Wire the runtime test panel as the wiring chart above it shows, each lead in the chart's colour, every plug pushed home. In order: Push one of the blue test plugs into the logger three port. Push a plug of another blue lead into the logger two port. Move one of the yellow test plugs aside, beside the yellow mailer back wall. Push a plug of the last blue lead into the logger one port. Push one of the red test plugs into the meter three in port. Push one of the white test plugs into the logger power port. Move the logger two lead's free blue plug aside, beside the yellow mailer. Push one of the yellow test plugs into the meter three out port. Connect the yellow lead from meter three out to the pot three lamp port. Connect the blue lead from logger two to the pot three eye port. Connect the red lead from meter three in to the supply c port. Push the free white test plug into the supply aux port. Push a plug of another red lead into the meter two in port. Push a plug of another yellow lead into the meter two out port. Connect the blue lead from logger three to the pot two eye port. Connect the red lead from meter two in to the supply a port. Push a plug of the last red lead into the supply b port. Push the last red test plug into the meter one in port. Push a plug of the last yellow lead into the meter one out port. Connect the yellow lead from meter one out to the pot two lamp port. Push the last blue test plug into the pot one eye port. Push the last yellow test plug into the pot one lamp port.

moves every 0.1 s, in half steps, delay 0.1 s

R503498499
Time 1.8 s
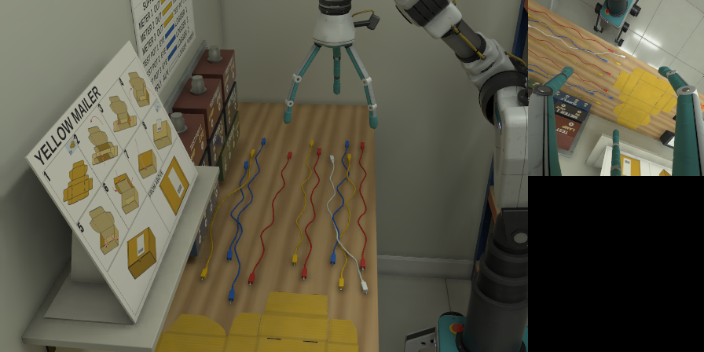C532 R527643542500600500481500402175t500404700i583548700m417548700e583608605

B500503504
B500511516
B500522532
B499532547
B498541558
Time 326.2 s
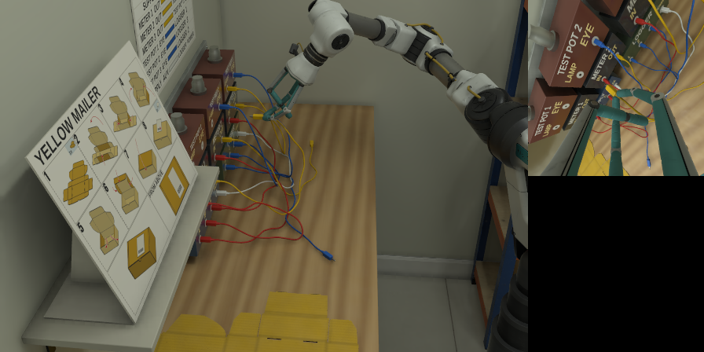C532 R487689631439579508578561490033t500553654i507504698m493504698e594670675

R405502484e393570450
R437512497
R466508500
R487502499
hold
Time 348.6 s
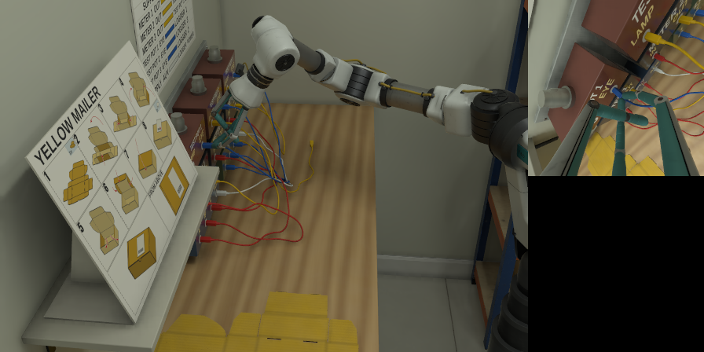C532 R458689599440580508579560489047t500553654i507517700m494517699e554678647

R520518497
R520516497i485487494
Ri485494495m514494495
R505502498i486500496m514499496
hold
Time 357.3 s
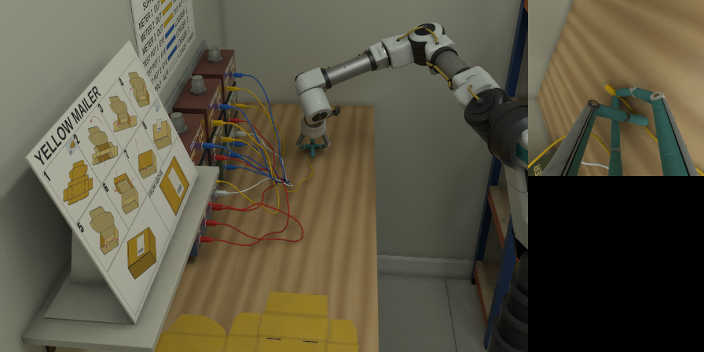C532 R528757706501579562499562421032t500553654i507501698m493501698e608662678

Rm515501495
hold
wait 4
R503476497
R502450494500498500500
R504418480500486500500
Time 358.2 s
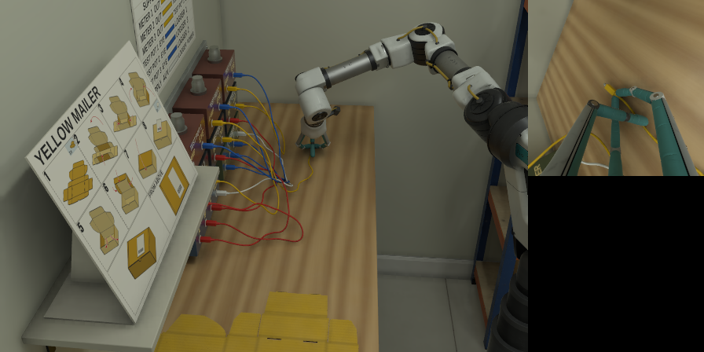C532 R528754706501579562499562421032t500553654i507503698m493503698e609661678

R504398457500474500500
R506398425500462500500
R503408398500456500500
R501422382500452500500e541476499
R499432375500452500500e532486500
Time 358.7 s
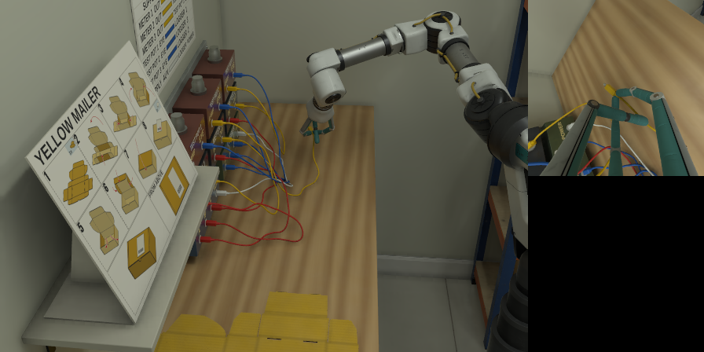C532 R527734688483579559522562425032t500553654i507503698m493503698e619653678

R498436373500452500500e523492501
R496438372500452500500e514498501
R492438372500452500500e504498500
R489438373500450500500e496504499
R484438376500450500500e487510499
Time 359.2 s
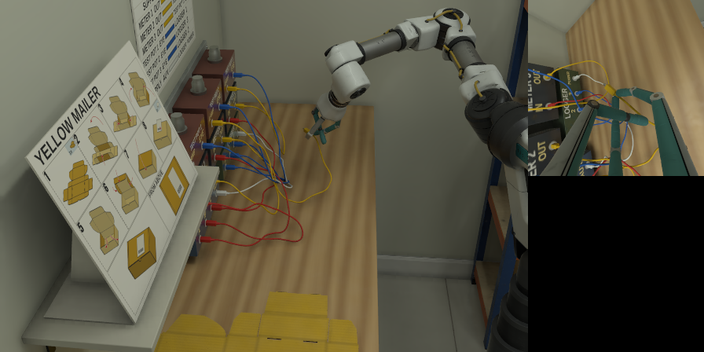C532 R524722664465578551544562436032t500553654i507503698m493503698e621652678

R482438375500450500500
R480438376498452499500
R480438376500452500500
R478438375500452500500
R480438376500450500500
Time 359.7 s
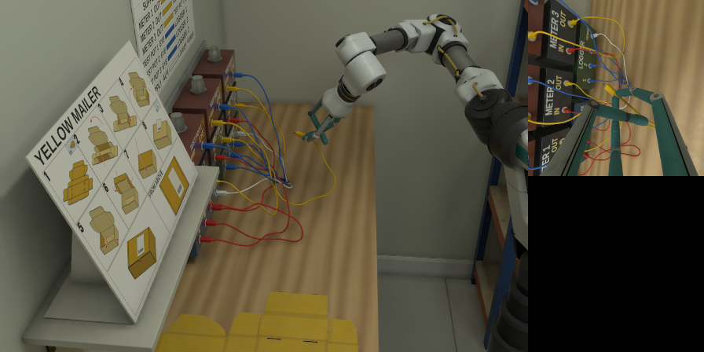C532 R519709637449578536564562455032t500553654i507503698m493503698e613658678

R477438377500450500500
R475440377500450500500
R468440378500452500500
R459444379500454500500
R445448382500464500500e359566437
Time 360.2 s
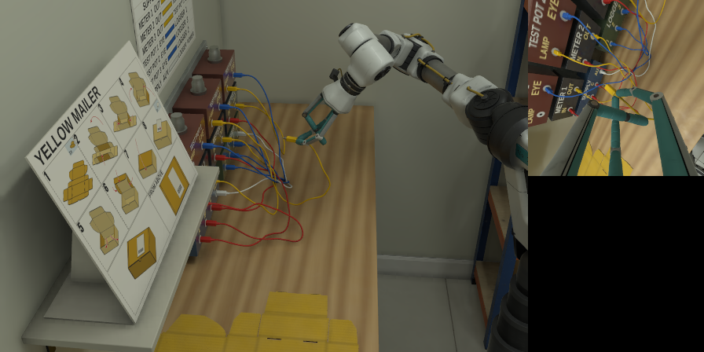C532 R512697610440579516576562481032t500553654i507503698m493503698e590672673

R433454386500476500500e358544423
R420458391500488500500e366514413
R410464396e386484417
R404468400e405462420
R397472406e418460423
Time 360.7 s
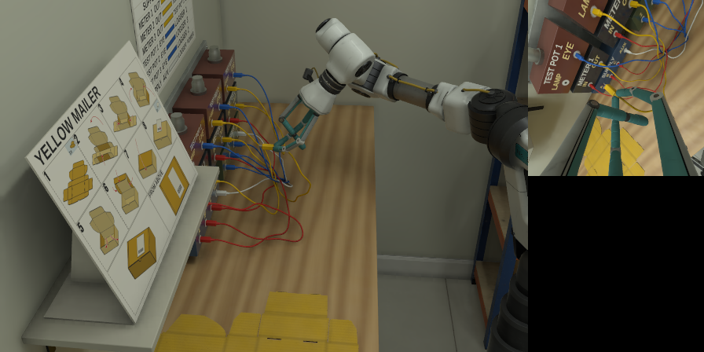C532 R492689585440579509579561489032t500553654i507503698m493503698e561674654

R391478417e430470426
R386488428
R391506455
R401520479
R432522499
